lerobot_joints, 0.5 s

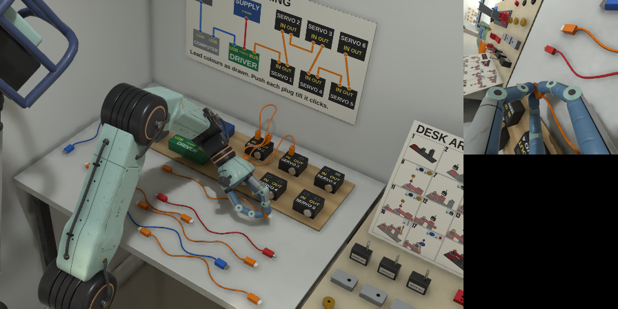R joints -5 15 106 -56 74 -49, 438 -159 46, -10 -79 -60, 4 60 -80, 15, tips 0 -20 145, 12 -5 142, -12 -7 142. Torso joints 56. Base. Camera -564 -673 1152, 66 40 -64, 56 -83 5
{"j1.pos": -5.2, "j2.pos": 14.6, "j3.pos": 105.5, "j4.pos": -55.8, "j5.pos": 73.7, "j6.pos": -49.4, "grip.pos": 10, "thumb_x.pos": 0.0, "thumb_y.pos": -20.0, "thumb_z.pos": 145.3, "index_x.pos": 11.7, "index_y.pos": -5.2, "index_z.pos": 142.4, "middle_x.pos": -11.5, "middle_y.pos": -6.9, "middle_z.pos": 141.8, "t1.pos": 56.1, "forward.pos": 0.0, "left.pos": 0.0, "turn_left.pos": 0.0}

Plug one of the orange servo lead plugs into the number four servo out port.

{"j1.pos": -0.3, "j2.pos": 7.0, "j3.pos": 105.9, "j4.pos": -45.1, "j5.pos": 74.2, "j6.pos": -56.5, "grip.pos": 16, "thumb_x.pos": 0.0, "thumb_y.pos": -17.9, "thumb_z.pos": 144.7, "index_x.pos": -18.3, "index_y.pos": -8.3, "index_z.pos": 122.1, "middle_x.pos": 18.4, "middle_y.pos": -7.9, "middle_z.pos": 122.5, "t1.pos": 56.1, "forward.pos": 0.0, "left.pos": 0.0, "turn_left.pos": 0.0}
